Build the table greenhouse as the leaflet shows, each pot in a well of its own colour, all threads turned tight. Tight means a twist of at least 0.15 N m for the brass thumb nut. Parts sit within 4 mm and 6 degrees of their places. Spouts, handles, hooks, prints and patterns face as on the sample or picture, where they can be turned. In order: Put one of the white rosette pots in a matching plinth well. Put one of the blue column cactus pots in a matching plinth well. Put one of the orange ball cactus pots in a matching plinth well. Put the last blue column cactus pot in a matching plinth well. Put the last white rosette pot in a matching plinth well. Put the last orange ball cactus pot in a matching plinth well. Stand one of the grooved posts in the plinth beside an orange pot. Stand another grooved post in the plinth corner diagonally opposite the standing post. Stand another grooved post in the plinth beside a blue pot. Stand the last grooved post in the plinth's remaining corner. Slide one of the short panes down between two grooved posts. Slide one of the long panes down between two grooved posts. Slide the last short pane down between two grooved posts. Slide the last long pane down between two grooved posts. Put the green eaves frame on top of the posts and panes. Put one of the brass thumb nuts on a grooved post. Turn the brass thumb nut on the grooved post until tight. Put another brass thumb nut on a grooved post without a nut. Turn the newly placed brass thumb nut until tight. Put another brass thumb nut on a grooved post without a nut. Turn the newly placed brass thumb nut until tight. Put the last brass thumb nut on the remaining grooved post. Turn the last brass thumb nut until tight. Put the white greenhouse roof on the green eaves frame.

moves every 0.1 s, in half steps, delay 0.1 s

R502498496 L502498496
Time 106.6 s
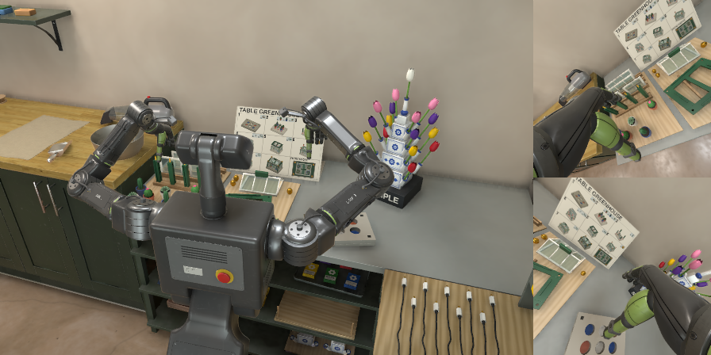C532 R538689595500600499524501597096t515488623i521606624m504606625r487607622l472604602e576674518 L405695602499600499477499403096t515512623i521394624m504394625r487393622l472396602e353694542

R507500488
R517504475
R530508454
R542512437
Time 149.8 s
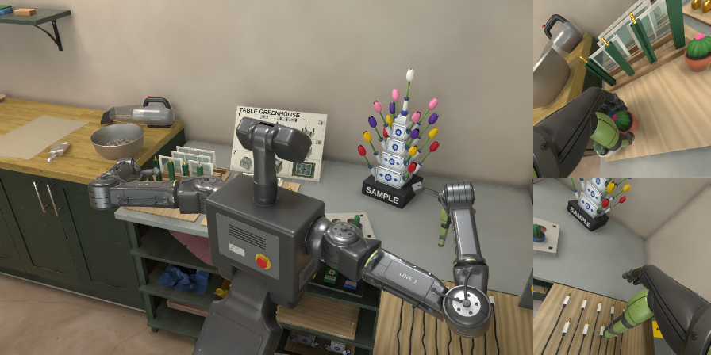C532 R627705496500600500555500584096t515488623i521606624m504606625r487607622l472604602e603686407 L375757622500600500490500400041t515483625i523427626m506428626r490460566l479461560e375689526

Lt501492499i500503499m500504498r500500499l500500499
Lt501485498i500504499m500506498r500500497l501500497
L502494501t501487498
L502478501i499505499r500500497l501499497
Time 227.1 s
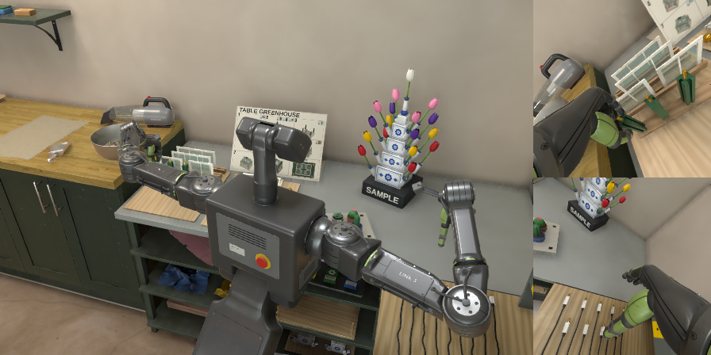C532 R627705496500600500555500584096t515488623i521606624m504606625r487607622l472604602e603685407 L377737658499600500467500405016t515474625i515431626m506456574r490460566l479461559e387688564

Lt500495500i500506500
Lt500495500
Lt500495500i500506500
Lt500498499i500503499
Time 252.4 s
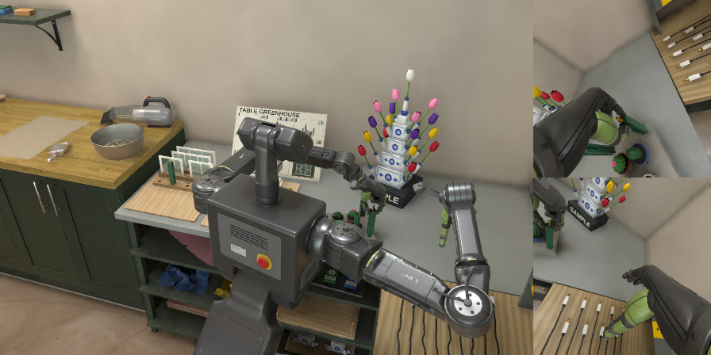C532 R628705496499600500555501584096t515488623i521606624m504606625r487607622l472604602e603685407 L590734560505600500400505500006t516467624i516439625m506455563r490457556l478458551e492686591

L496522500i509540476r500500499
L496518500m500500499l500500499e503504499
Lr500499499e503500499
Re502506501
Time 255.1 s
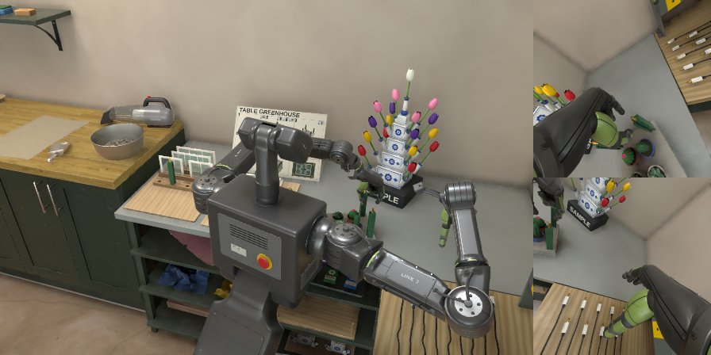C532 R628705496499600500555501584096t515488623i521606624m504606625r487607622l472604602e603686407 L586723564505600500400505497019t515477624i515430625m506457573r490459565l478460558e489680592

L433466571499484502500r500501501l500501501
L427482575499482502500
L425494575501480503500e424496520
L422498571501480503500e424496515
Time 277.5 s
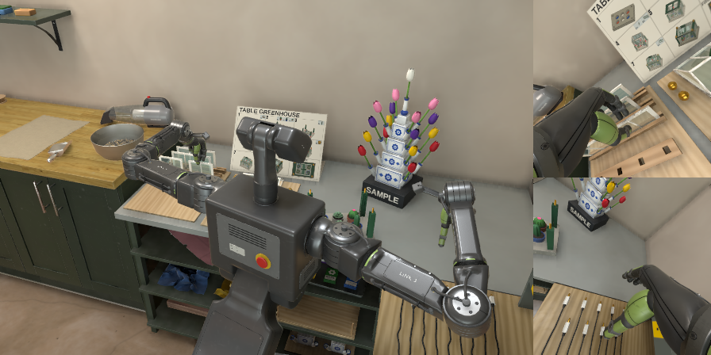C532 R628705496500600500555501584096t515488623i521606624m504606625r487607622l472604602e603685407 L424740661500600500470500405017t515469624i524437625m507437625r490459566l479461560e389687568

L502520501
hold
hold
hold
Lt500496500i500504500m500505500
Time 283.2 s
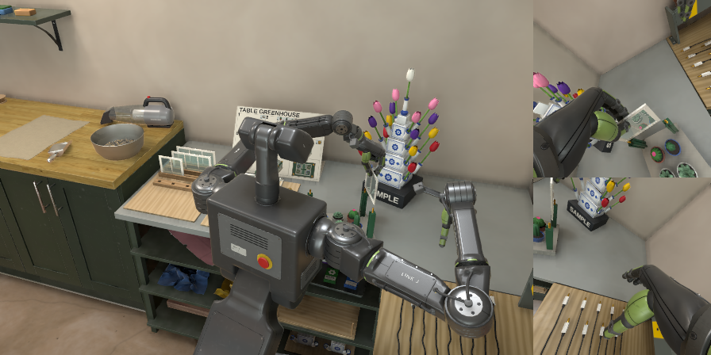C532 R628705496499600500555501584096t515488623i521606624m504606625r487607622l472604602e603685407 L590704576507600500400507496000t516462624i524447625m507448625r490457556l478458551e490676592

L496496498
hold
hold
hold
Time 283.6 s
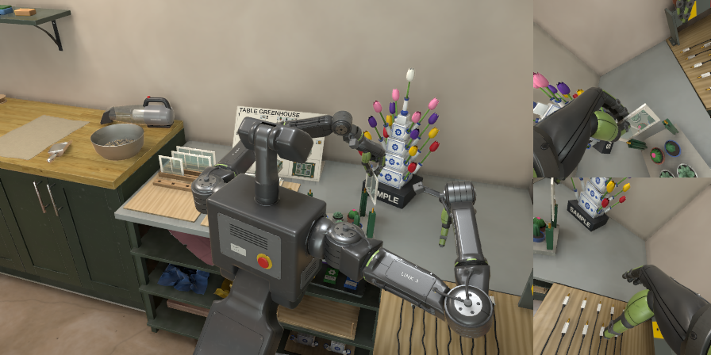C532 R628705496499600500555501584096t515488623i521606624m504606625r487607622l472604602e603685407 L590704575508600500400508497000t516462624i524447625m507448625r490457556l478458551e490677592

L494498499
L492496499
L494496499
hold
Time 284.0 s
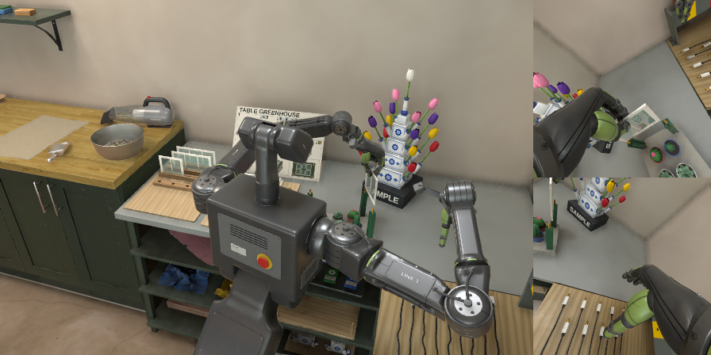C532 R628705496499600500555501584096t515488623i521606624m504606625r487607622l472604602e603685407 L589704575508600500400508497000t516462624i524447625m507448625r490457556l478458551e489677592

L497498501
hold
L497504501498506504500
L499512502496514505500
L500518500494512504500
L500520500497506503500
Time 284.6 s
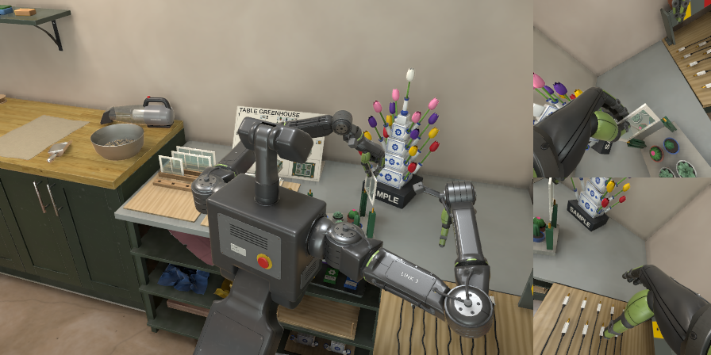C532 R628705496499600500555501584096t515488623i521606624m504606625r487607622l472604602e603685407 L589706576505600498400505503000t516462624i524447625m507448625r490457556l478458551e490679591

L497518501
L497518501
L496518500
L496518498
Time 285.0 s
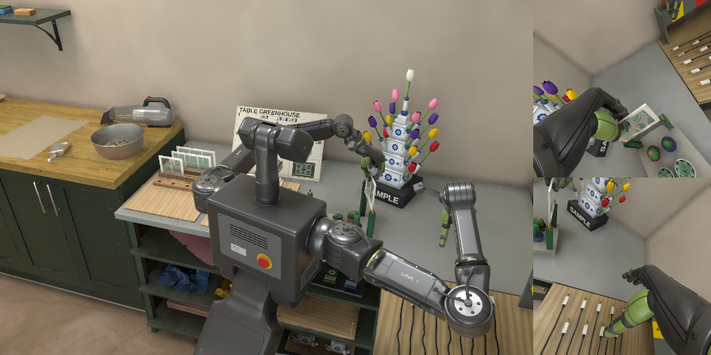C532 R628705496499600500555501584096t515488623i521606624m504606625r487607622l472604602e603685407 L589711576504600497400504504000t516462624i524447625m507448625r490457556l478458551e490682592

L498510499
L498502499
hold
hold
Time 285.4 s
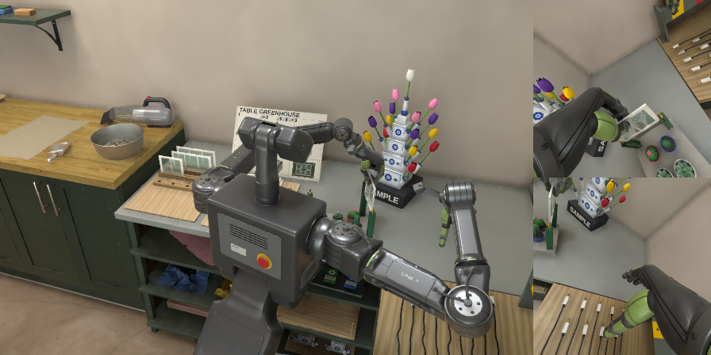C532 R628705496499600500555501584096t515488623i521606624m504606625r487607622l472604602e603685407 L589713576504600497400504504000t516462624i524447625m507448625r490457556l478458551e490683592

L496514498
L497532501
L497544501
L498548499e497522503
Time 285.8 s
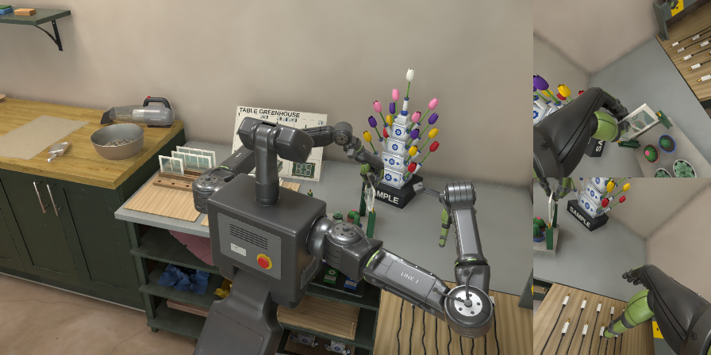C532 R628705496499600500555501584096t515488623i521606624m504606625r487607622l472604602e603685407 L589719576504600497400504504000t516462624i524447625m507448625r490457556l478458551e490686592

L498552499e497522501
L497550501501498498500
L497552501
L498550499
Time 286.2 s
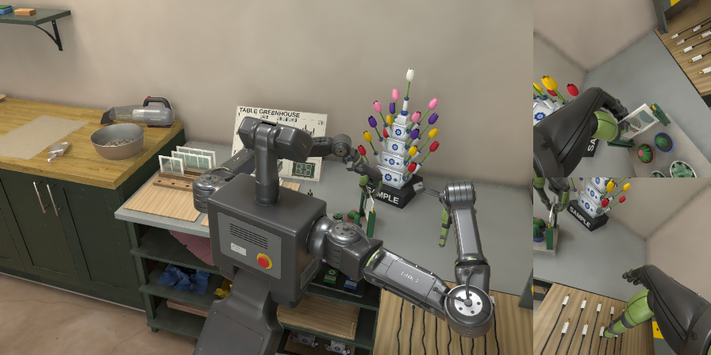C532 R628705496499600500555501584096t515488623i521606624m504606625r487607622l472604602e603685407 L589731576505600497400505503000t516462624i524447625m507448625r490457556l478458551e489692593

L498542499500500500500
L498532499
L497516501
hold
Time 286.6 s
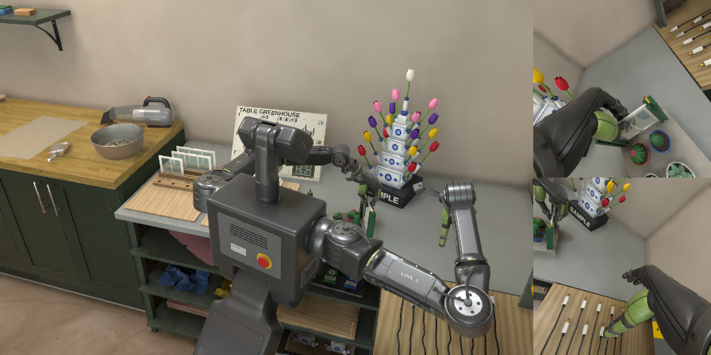C532 R628705496499600500555501584096t515488623i521606624m504606625r487607622l472604602e603685407 L590738576505600497400505503000t516462624i524447625m507448625r490457556l478458551e488696592

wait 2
Lt500494498i500502499m499503499
Lt499500500i500501500m500501500
Lt500502500i500498500m500498500
Lt500504500i500496500m500496500
Lt500507500i500490500m500489500r500501502l500501501
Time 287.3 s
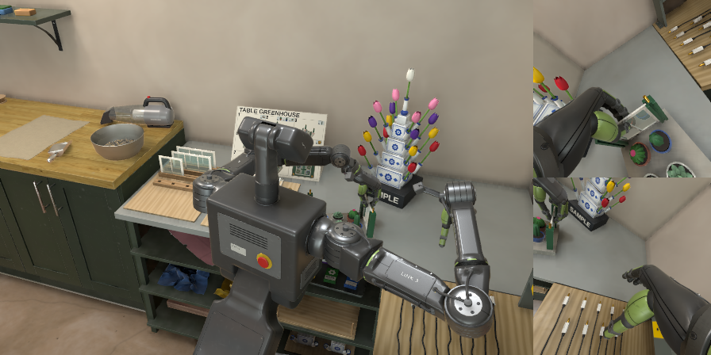C532 R628705496499600500555501584096t515488623i521606624m504606625r487607622l472604602e603685407 L589738576505600497400505503003t515464624i524446625m507447625r490457556l478458551e488696592

Lt500507500i500492500r500503503l501502505
L498496499t500503500m500494500r500502506l500501503
Lm499499500r500501504l501502503
L498486499l501502503
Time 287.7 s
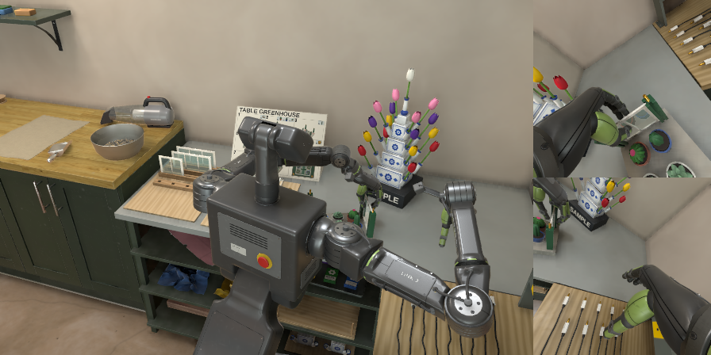C532 R628705496499600500555501584096t515488623i521606624m504606625r487607622l472604602e603685407 L589738576505600497400505503018t515470624i524437625m507437625r490460560l478460555e488696592

L496468498r500500502
L488446503500498500500r500500502l500500502
L476430511500496500500r500500502l500500502
L455428524500492500500r500500502e464456519
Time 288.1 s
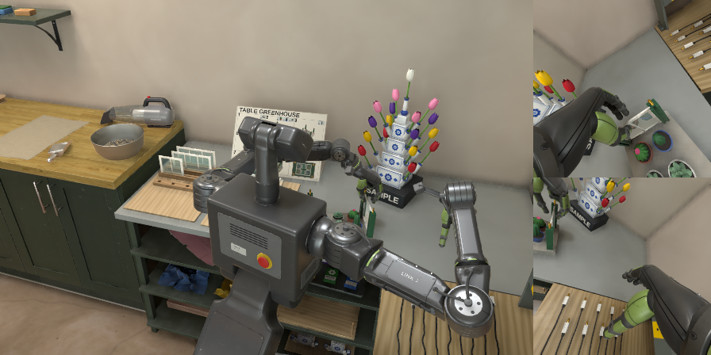C532 R628705496499600500555501584096t515488623i521606624m504606625r487607622l472604602e603685407 L588730577505600497400505502018t515469624i524437625m506437625r490460563l479462558e488693593

L430440537500486500500r500500502l500500501
L411462547502482501500r500500502l500499501
L405480551502482501500
L404496553499482502500
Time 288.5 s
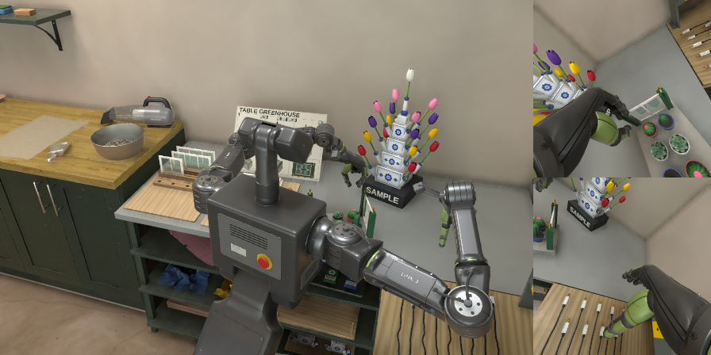C532 R628705496499600500555501584096t515488623i521606624m504606625r487607622l472604602e603685407 L573720585505600499400505491018t515469624i524437625m506437625r490460566l478461559e475686598

L405502551499480502500
L405504551501480503500e408500507
L403504554501480503500e404496501
L403504554499482502500
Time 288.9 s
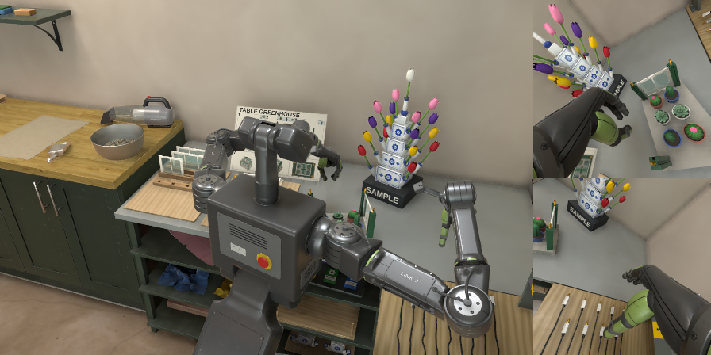C532 R628705496499600500555501584096t515488623i521606624m504606625r487607622l472604602e603685407 L552720597504600499403504477018t515469624i524437625m506437625r490460566l478461560e455687601

L403506554499480502500
L406506553500480500500
L405506555500480500500
L403504554499482502500
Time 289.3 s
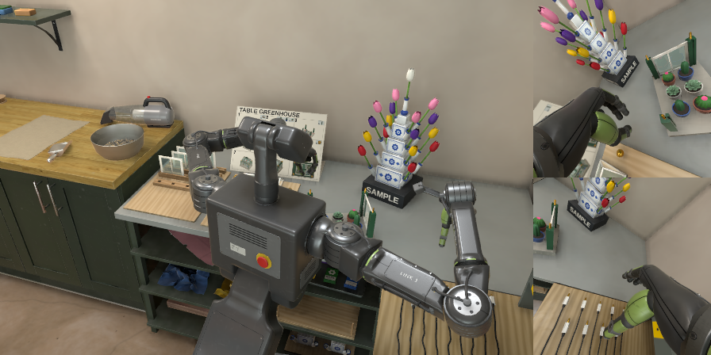C532 R628705496499600500555501584096t515488623i521606624m504606625r487607622l472604602e603685407 L529722610504600500408504461018t515469624i524437625m506437625r490460566l478461560e430688597

L403504554501482503500e421494471
L403506554501480503500
L405504555499480502500
L405504555499480502500
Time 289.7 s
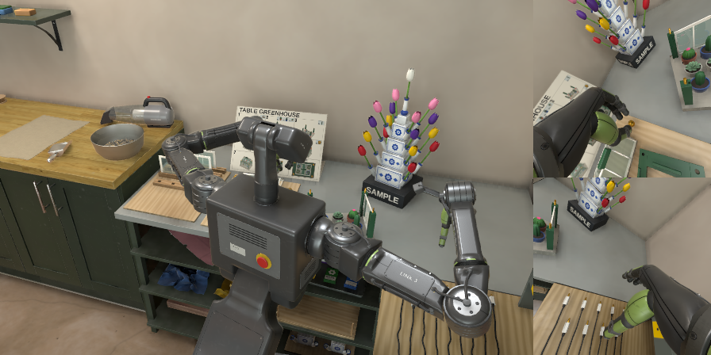C532 R628705496499600500555501584096t515488623i521606624m504606625r487607622l472604602e603685407 L508723622503600500415502448018t515469624i524437625m506437625r490460566l478461560e414688590

L405506555500480500500
L405506555500480500500
L405504555501480503500
L406506553501480503500
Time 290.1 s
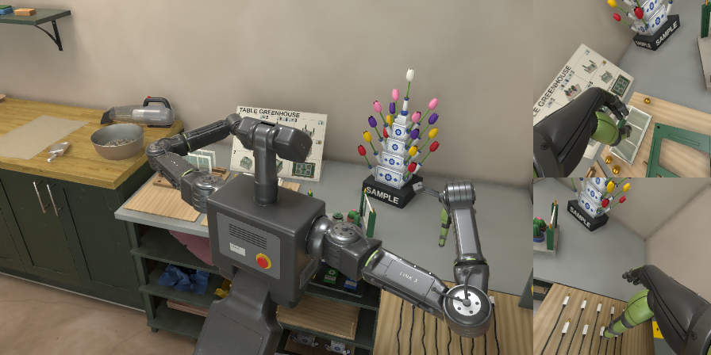C532 R628705496499600500555501584096t515488623i521606624m504606625r487607622l472604602e603685407 L490725633503600501422502437018t515469624i524437625m506437625r490460566l478461560e405688584

L406506553499482502500
L407506556499482502500
L407504556500480500500
L405504555500480500500
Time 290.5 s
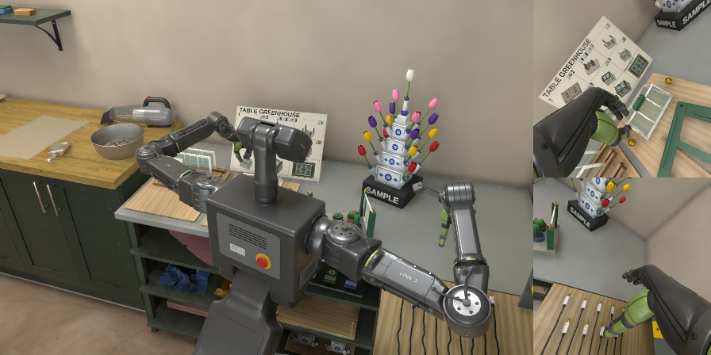C532 R628705496500600500555501584096t515488623i521606624m504606625r487607622l472604602e603685407 L470726645501600500432501426018t515469624i524437625m506437625r490460566l478461560e398688577

L406506553499480502500
L405506555499480502500
L405506555501480503500
L407506556502480501500
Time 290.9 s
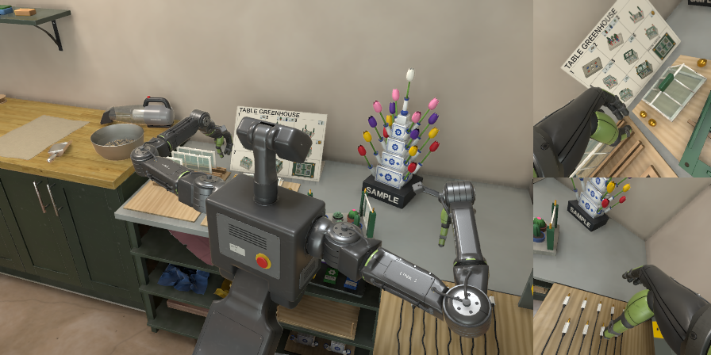C532 R628705496500600500555500584096t515488623i521606624m504606625r487607622l472604602e603685407 L449727656501600500444500417018t515469624i524437625m506437625r490460566l478461560e395688574

L407506554500480500500
L407506554499480502500
Re499500502 L407508554499480502500e516496518
L413510552501480503500
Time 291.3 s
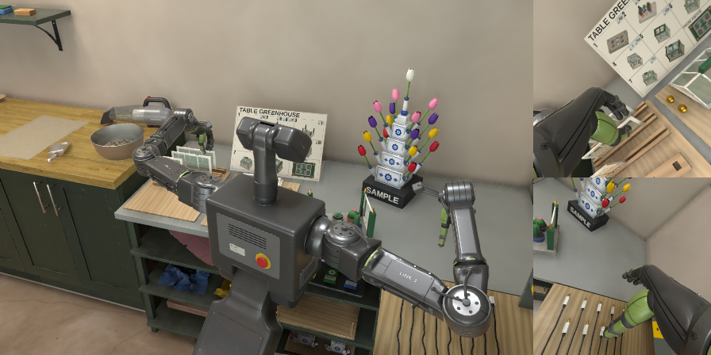C532 R628705496500600500555501584096t515488623i521606624m504606625r487607622l472604602e603685407 L428729668500600500457500410018t515469624i524437625m506437625r490460566l478461560e396688575

L421514549502482501500
L436522538499486502500
L454524526499490502500
L475520513
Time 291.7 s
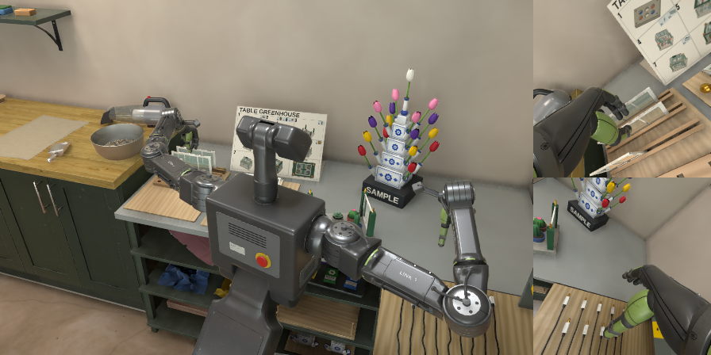C532 R628705496500600500555501584096t515488623i521606624m504606625r487607622l472604602e603685407 L411734678499600499469499405018t515469624i524437625m506437625r490460566l478461560e403689582

L491508505502498501500
hold
hold
hold
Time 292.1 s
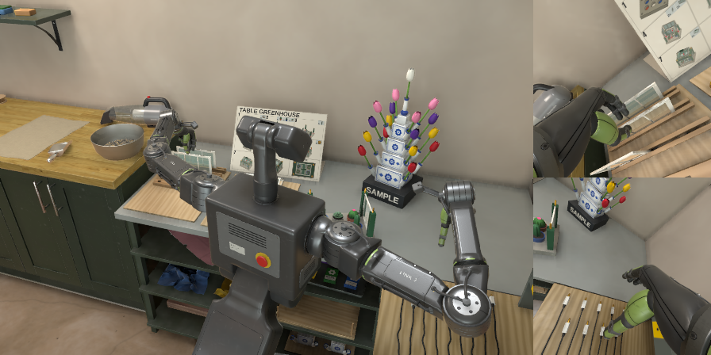C532 R628705496500600500555501584096t515488623i521606624m504606625r487607622l472604602e603685407 L410735679499600500469499405018t515469624i524437625m506437625r490460566l478461560e403690582

hold
hold
L504498500
hold
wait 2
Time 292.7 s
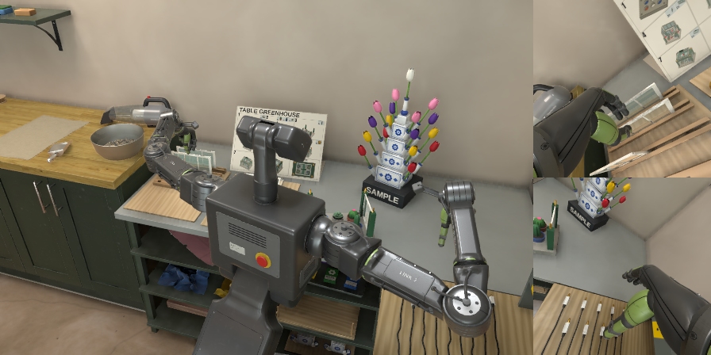C532 R628705496500600500555501584096t515488623i521606624m504606625r487607622l472604602e603685407 L410735679499600500470499405018t515469624i524437625m506437625r490460566l478461560e403690582

L501514498
L503528499
L501534498
L501528498
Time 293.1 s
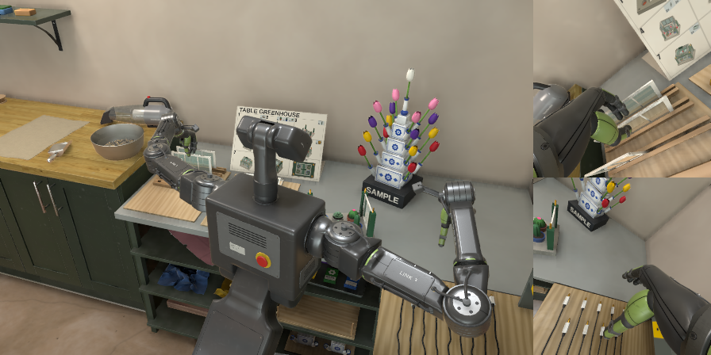C532 R628705496500600500555501584096t515488623i521606624m504606625r487607622l472604602e603685407 L411740679499600500469499405018t515469624i524437625m506437625r490460566l478461560e403691582

L501516498
hold
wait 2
Lt500497501i500505500m500505500
L500498500
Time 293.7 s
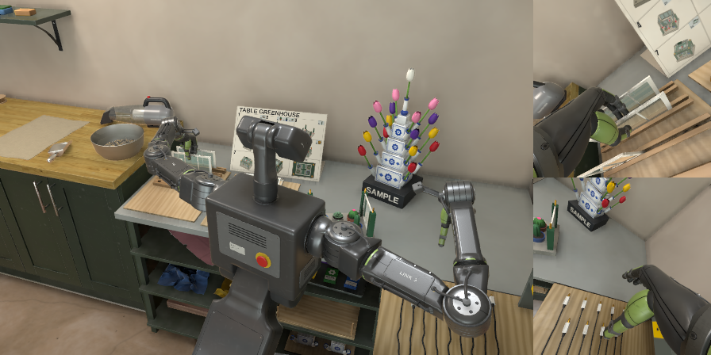C532 R628705496500600500555501584096t515488623i521606624m504606625r487607622l472604602e603685407 L411743679499600500469499405017t515469624i524437625m506437625r490460566l478461560e403692582

Lt500496500i500505500m500505500
Lt500494500i500505500m500505500
Li500505500m500505500
Lt499495500i500506500m500505500
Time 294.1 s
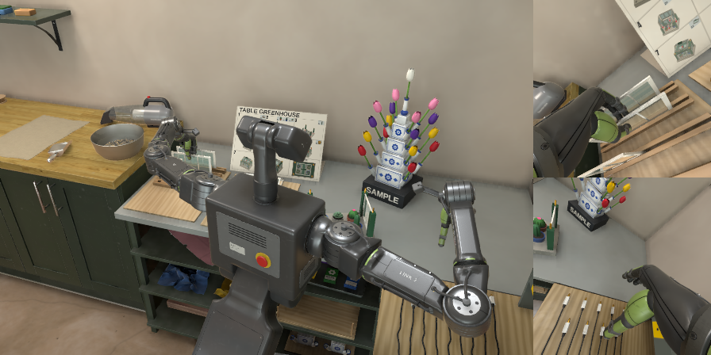C532 R628705496500600500555501584096t515488623i521606624m504606625r487607622l472604602e603685407 L411743679499600500469499405005t516464625i524444626m506444626r490460566l478461560e403692582

Lt499494500i500505500m500504500
Lt500495498i499502499m500502499
Lt501490496i498503498m500504497r500500497l500500498
Lt502486494i498505497m499506496l501500497
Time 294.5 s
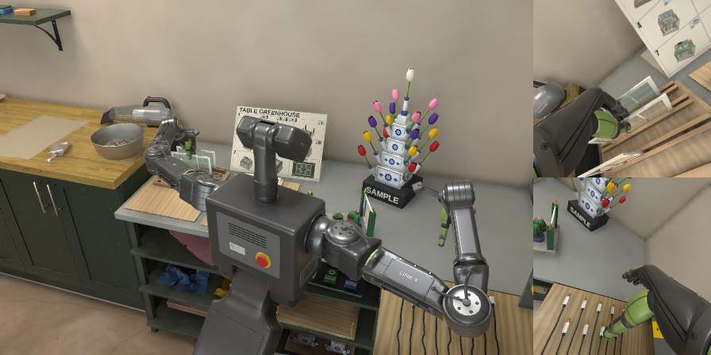C532 R628705496500600500555501584096t515488623i521606624m504606625r487607622l472604602e603685407 L411743679499600500469499405001t515462625i524447626m506447626r490460566l478461560e403692582

L503488499r500500497
L503468499i499507498m499507497r500500497l501499497
L508446497r500500497
L519428491500498500500r500500497l500500498
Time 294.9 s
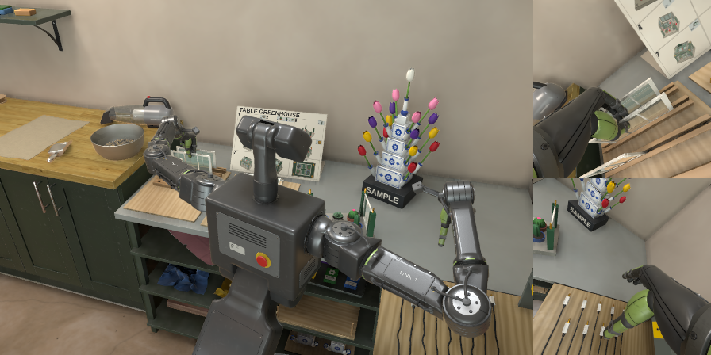C532 R628705496500600500555501584096t515488623i521606624m504606625r487607622l472604602e603685407 L411739679499600500469499405000t515461624i524447626m506447625r490460562l479460556e403690582

L539422484m500506497r500500497l500500498
L564426477502496501500
L584442471502494501500r500499497l500499498
L595458466500494500500
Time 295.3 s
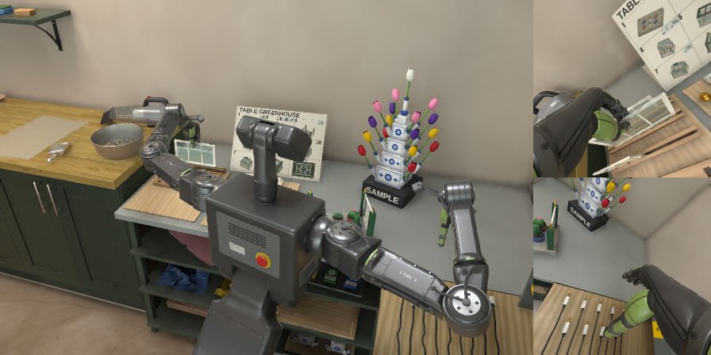C532 R628705496500600500555501584096t515488623i521606624m504606625r487607622l472604602e603685407 L421724676499600501472500404000t515461624i524447626m506447625r491460559l479460553e400687580

L598470464501494498500
L601480462501494498500r499499499l500499499
L602484459501494498500
L602484459501496498500
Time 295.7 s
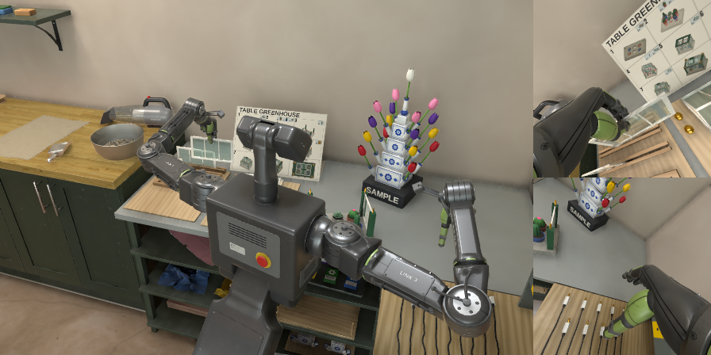C532 R628705496500600500555501584096t515488623i521606624m504606625r487607622l472604602e603685407 L443718668499600502476502403000t515461624i524447626m507447625r490459557l478459552e400687580

L600484458501494498500r500498499l500500499
L599484455500494500500
L597484452500494500500
L597484452501494498500
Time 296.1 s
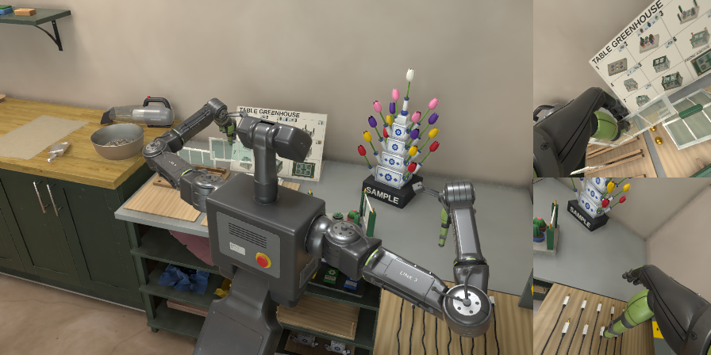C532 R628705496500600500555501584096t515488623i521606624m504606625r487607622l472604602e603685407 L464715659500600503480503402000t515461624i524447626m507447625r490457556l478458551e406687585

L595484451501494498500
L594484449500494500500
L593482446500494500500
L593482446500494500500
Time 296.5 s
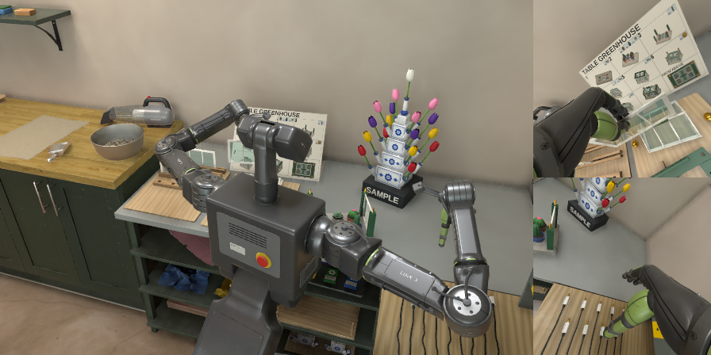C532 R628705496500600500555501584096t515488623i521606624m504606625r487607622l472604602e603685407 L482712649500600504484504401000t515461624i524447626m507447625r490457556l478458551e413688590

Re499500502 L591484445500494500500e557452524
L592484443500494500500e564444523
L585482443500494500500
L589486440500496500500
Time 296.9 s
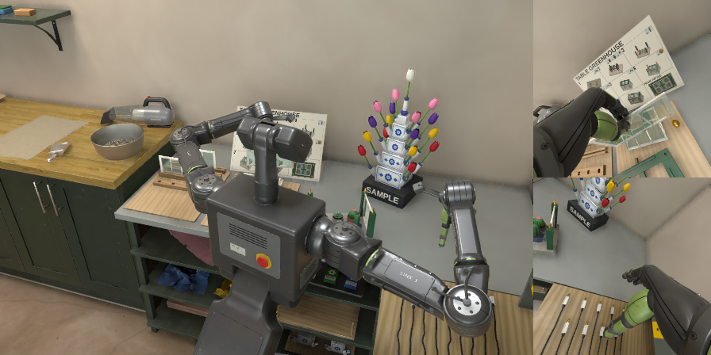C532 R628705496499600500555501584096t515488623i521606624m504606625r487607622l472604602e603686407 L503709638500600505489505401000t515461624i524447626m507447625r490457556l478458551e427681596

L589484440501496498500
L585484438501494498500
L586484435500494500500e594466505
L585484434502494501500e589442495
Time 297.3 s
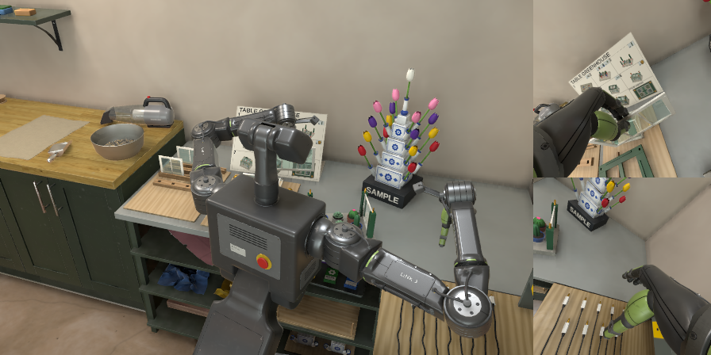C532 R628705496499600500555501584096t515488623i521606624m504606625r487607622l472604602e603686407 L522706624500600505493505400000t515461624i524447626m507447625r490457556l478458551e446678600

L583482433502494501500e588428483
L581484432500494500500e586424471
L579484432501494498500e586424461
L577486431501494498500e587436454
